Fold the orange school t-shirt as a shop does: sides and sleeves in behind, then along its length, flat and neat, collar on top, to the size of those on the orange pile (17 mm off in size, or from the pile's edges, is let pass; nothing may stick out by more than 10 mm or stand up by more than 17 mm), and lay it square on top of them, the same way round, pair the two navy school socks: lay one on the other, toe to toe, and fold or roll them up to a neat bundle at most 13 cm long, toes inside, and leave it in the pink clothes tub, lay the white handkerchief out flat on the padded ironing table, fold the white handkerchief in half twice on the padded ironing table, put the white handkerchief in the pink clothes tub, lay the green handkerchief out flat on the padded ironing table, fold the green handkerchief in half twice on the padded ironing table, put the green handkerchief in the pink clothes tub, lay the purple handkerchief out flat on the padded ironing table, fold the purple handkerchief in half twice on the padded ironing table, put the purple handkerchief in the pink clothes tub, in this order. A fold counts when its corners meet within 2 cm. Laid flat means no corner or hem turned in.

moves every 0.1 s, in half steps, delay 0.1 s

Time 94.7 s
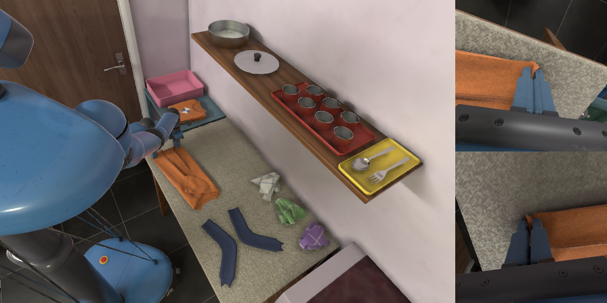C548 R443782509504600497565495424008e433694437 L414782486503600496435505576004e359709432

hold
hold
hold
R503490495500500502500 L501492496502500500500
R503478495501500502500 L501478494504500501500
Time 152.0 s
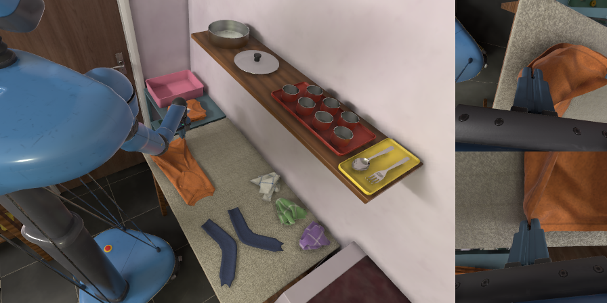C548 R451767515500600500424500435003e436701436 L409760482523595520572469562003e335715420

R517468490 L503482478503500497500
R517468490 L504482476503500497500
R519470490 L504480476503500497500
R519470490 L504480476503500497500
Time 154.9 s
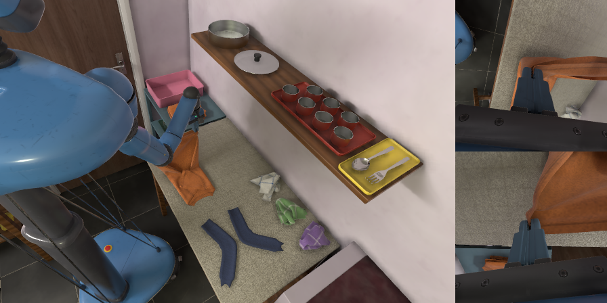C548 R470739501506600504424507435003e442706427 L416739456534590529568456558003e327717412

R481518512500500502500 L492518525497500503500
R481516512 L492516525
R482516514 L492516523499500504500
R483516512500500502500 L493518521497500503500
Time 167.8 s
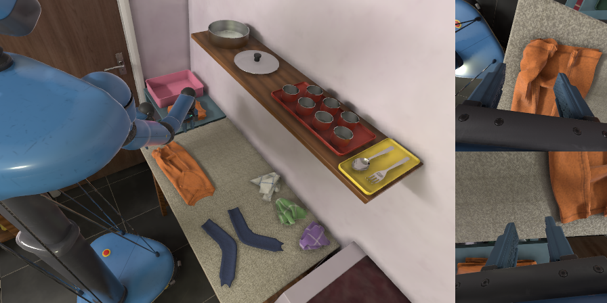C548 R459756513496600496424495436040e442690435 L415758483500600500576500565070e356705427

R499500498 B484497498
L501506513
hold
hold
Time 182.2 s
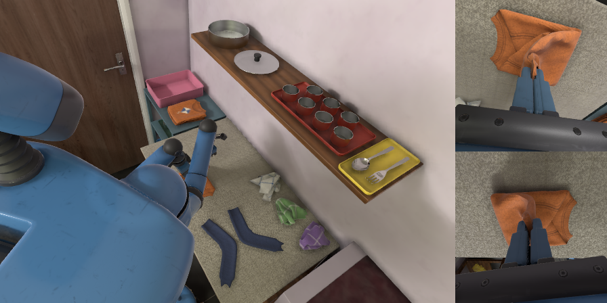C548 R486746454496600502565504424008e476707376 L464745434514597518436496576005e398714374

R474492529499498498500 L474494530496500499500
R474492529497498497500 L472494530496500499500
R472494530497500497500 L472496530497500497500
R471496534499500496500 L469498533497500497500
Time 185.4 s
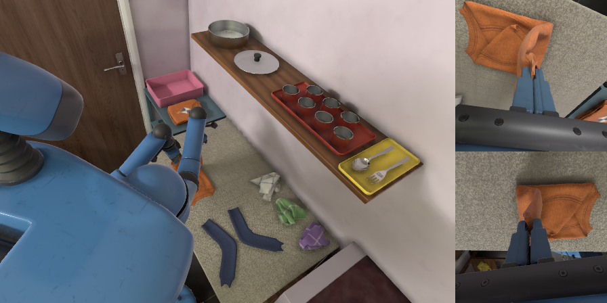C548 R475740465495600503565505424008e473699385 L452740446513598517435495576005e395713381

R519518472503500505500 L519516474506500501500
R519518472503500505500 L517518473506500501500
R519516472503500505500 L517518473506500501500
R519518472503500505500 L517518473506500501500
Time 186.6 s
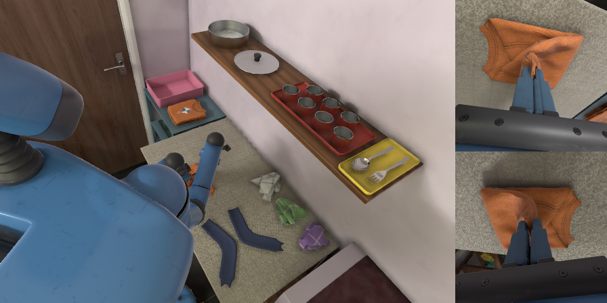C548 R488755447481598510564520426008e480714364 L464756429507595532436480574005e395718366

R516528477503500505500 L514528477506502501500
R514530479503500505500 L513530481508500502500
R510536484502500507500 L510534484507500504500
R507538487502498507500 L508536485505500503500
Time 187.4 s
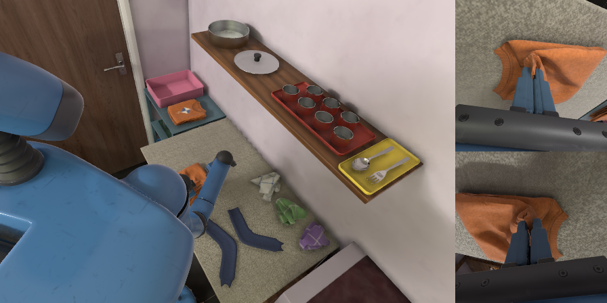C548 R493771439472595514562529427008e481718355 L469771421504591540438470573005e396719361

R503512495 L503512495502500500500
hold
hold
hold
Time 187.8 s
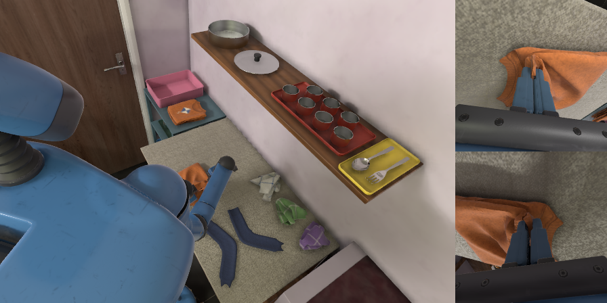C548 R494774438471594515562531428008e481719355 L470774420503591542438469572005e396719361

R504504499 L501504496
R509510498 L502510490500500500510
R507506498 L502508492500500500504
R502500499500500500507 L499502496500500500510
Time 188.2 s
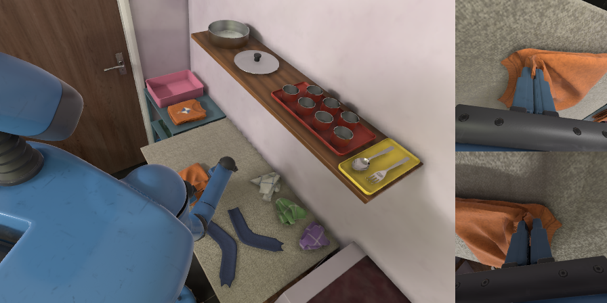C548 R495775438471594515562531428008e482719355 L470775420503591541438469572005e396719361

R500500498
L500500500
hold
hold
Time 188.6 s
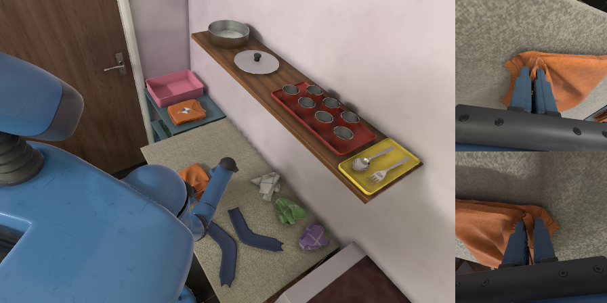C548 R495775437471594515562531428015e482719354 L470775419503591541438469572008e396719360

hold
hold
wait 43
R500500500500500500507 L500498498500500500507
hold
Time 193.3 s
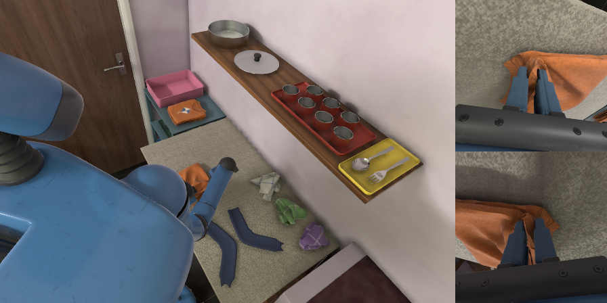C548 R495775437471594515562531428015e482719354 L470775419503591541438469572015e396719360

R500498498
hold
R502500499 L500500498
R506498493498500500500 L506500493498500500500
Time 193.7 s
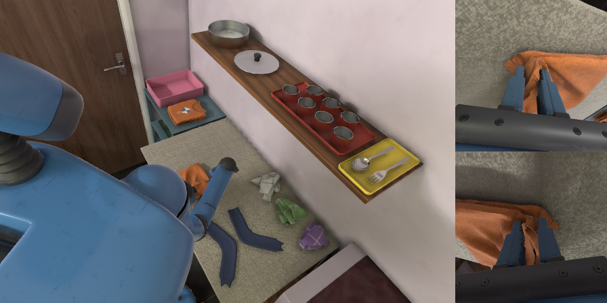C548 R495775437471594515562531428022e482719354 L470775419503591541438469572022e396719360

R511498488497500497500 L510498486497500497500
R514498485 L513496483497500497503
R515496483497500497503 L513498483497500497500
R515498483497500497500 L513498483
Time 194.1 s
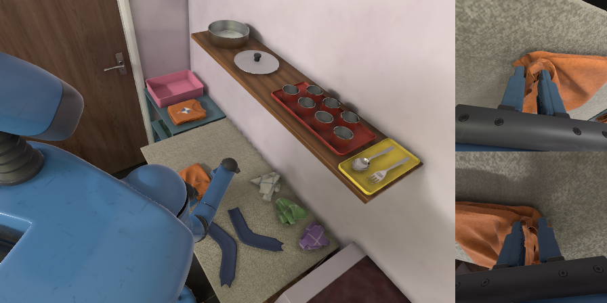C548 R498775435472595513562528427022e482719354 L473775416505592539438472573022e397719360

R514498485497500497504 L512498485497500497504
R514498485497500497500 L512496485497500497500
R512494486497500497509 L512494485497500497505
R506484493495500495500 L506484491495500497500
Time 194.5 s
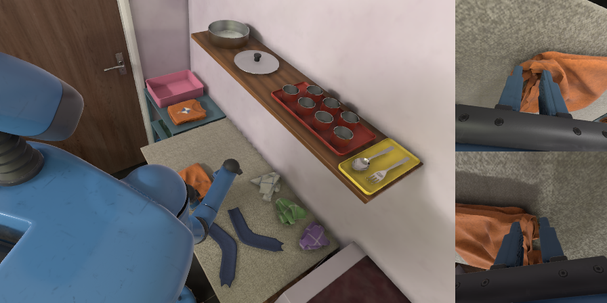C548 R501775431474596511563525426031e483719352 L475774412507593537437475574031e397719359

R501472502494500492504 L499470498491498496505
R500464506496500491500 L494466499491498496500
R499464506496500493505 L494466500491500496504
R499466504494502492500 L496466501490500498500
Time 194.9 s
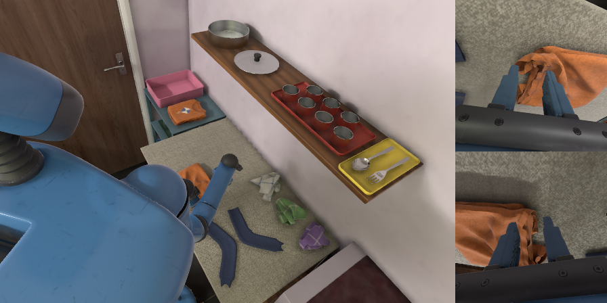C548 R502768432480598508564519426040e482719353 L475768411509594532436481575040e397719360

R498466508494500492511 L495466503492500498511
R490468524496500493500 L485468517492500498500
R481472541496500493510 L474472530490498499511
R478474548496500493500 L468474535490498499500
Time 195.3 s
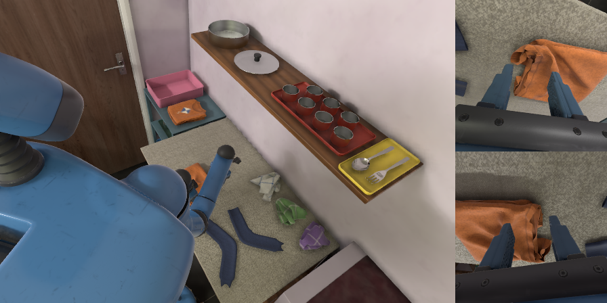C548 R500760437487599504565511425062e482716360 L472760415511596524435489575062e396719363

R477474550496500493511 L468474537492500500510
R477472550498500493500 L470474538492500500500
R479472548497500495511 L470472536492500500511
R480472547497500495500 L469472533492500500500
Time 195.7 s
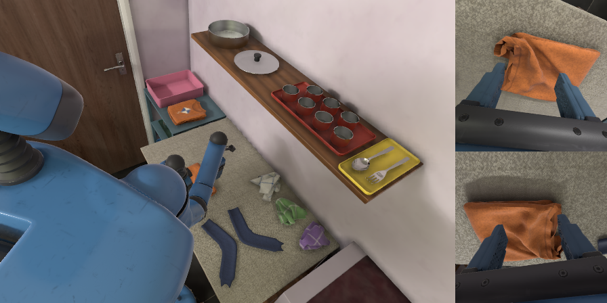C548 R494754448492600500565506424084e480710371 L465754423512598518435494576084e395718368

R480472547498500493510 L468474535492500500510
R478472548496500493500 L470472536490498499500
R478474546496500493500 L473474534492498500500
R489484528 L482486520
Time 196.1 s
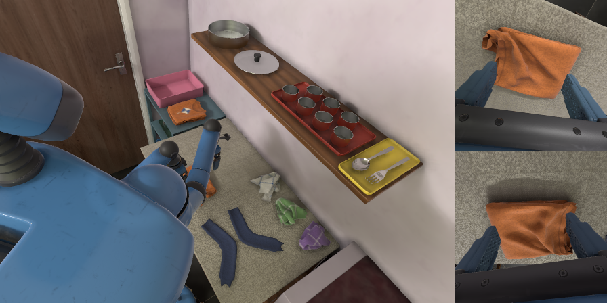C548 R490749457496600498565501424094e479704379 L459749430512599511435499576094e395716372

R496494507 L495496505498500500500
L500498498
hold
hold
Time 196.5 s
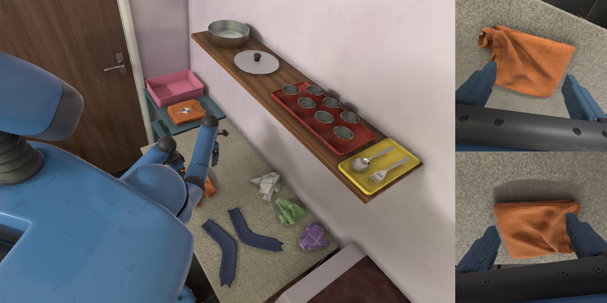C548 R489748459497600497565500424094e478700383 L457748432512599510435501576094e395716374

hold
R487516511502500499488 L490516514500500502489
R474532522503500497476 L481532528499500504479
R469538525503500497500 L478538531497500503500
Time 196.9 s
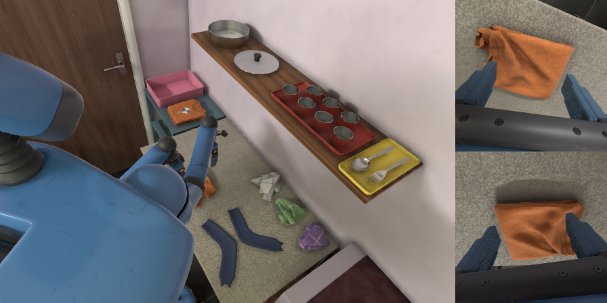C548 R488751461498600498565500424094e478700383 L456750434511599510435500576094e394716375

R471538524503500497464 L480538532498500501468
R471536524503500497500 L480536532500500502500
R469534523505500497473 L478536530499500504478
R471536524505500497500 L478536531
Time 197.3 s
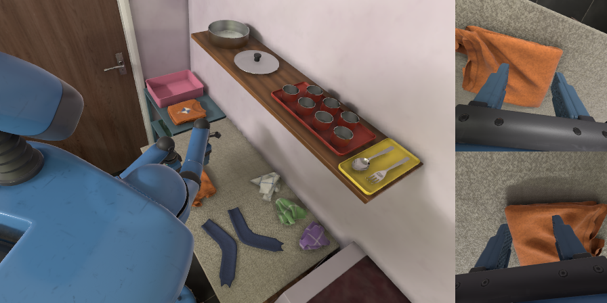C548 R481759467501600500565500424052e474697386 L451759441509599508435500576055e393715378

R471536524503500497488 L478536531498500501489
R471536524503500497500 L478536531497502503500
R471534524505500497500 L481534528
R484518515 L487520517
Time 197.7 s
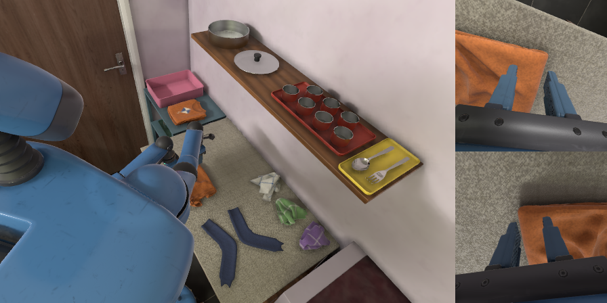C548 R474768472503600502565500424034e470691392 L446767448507600506435500576040e393714382

R495504503
hold
hold
hold
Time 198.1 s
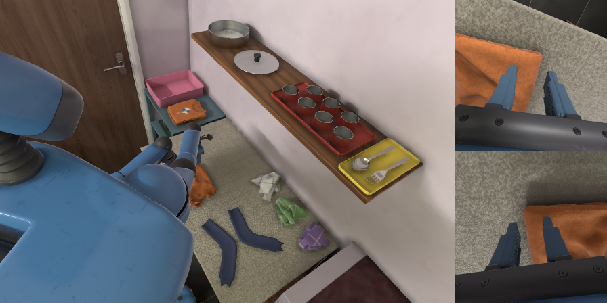C548 R473769473504600504565500424034e469688394 L445769450507600506435500576040e392713383

L500500500
R500504500e500504502 L500506500
R500516500e500514502 L500518500e501516502
R500530500e500528502 L500530500e501530502
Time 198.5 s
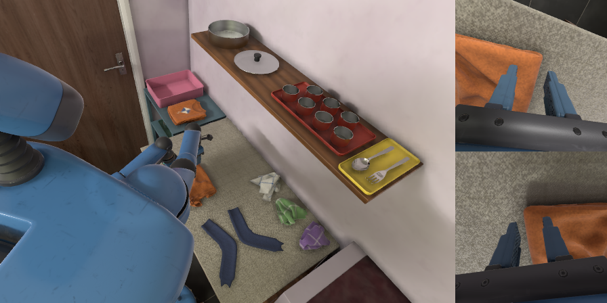C548 R473770473503600504565500424034e469689394 L445770450507600506435500576040e392713383

R500534500e500536500 L500532500e502536500
R500526502e500530500 L500526500e502530500
R500512500e500514500 Le502514500
Re500504500
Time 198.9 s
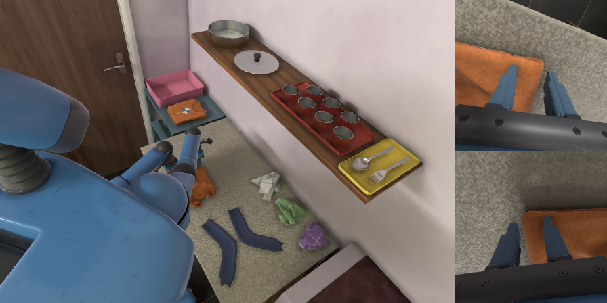C548 R473777473503600503565500424034e469695394 L445777450507600506435500576040e392720383

hold
hold
R500500500
hold
R500504500 L500506500
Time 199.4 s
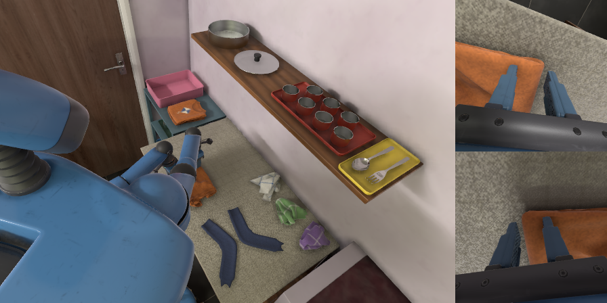C548 R473777473503600504565500424034e469695394 L445776450507600506435500576040e392720383

R500510500 L502512500500498502500
R500514500500500498500 L502516500
R500516500 L502518500
R500514498 L502514499498500500500
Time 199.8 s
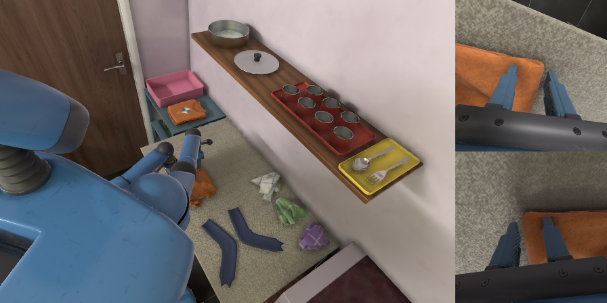C548 R473779473504600504565500424034e469694395 L446779450506600506435499576040e393720383

R500506500 L500506498
hold
hold
hold
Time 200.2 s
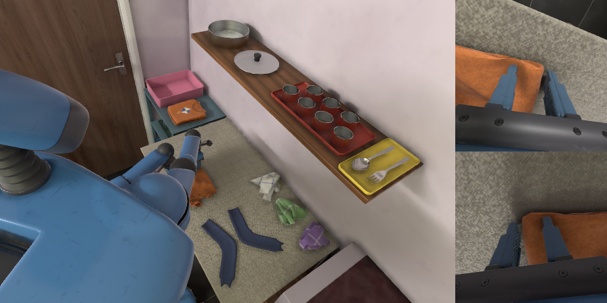C548 R473780473504600504565500424034e469691397 L446780450506600505435500576040e393720384

R502502499500502500492 L502502499500500500490
R503502497500502500483 L503502497500500500480
R503502495 L503502495
R503502495500500500476 L503502495500500500477
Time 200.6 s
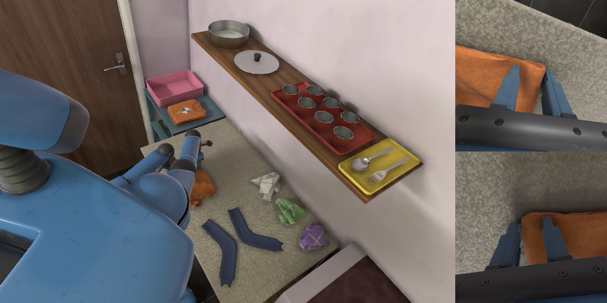C548 R473780473504600504565500424034e469692396 L446781449506600505435500576026e393720384

R503502495 L503502497
R503502497500500500490 L503504495500500500494
R503504495498500500494 L503504495500500500494
R503506495498500500494 L503504495
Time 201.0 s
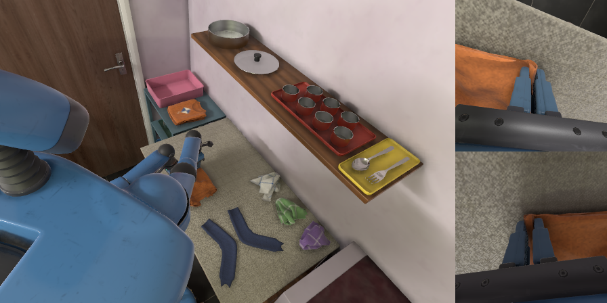C548 R474780472505600504565500424012e470695394 L447781448507600505435500576009e393720383

R503504497500500500494
hold
R500504498500498500495
R500504498
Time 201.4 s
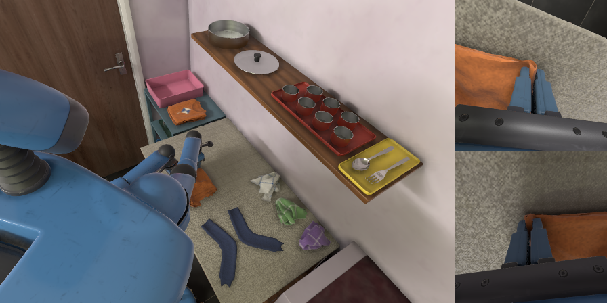C548 R474780471505600504565500424008e470696394 L447781448507600506435500576008e393720383

hold
hold
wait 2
R500500498 L500500498
R500492498e501486502 L500490498e500488500
